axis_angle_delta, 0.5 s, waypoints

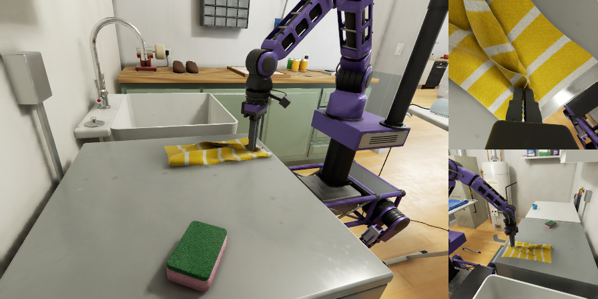R 493 160 20, -1 -1 -100, -73 -68 1, 2. Camera 769 762 319, -27 -86 -44, -96 27 5

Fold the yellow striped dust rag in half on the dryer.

position: 0.6 -0.2 9.5; rotation: 0.39 -0.17 -0.91 0.4; gripper: 0.0
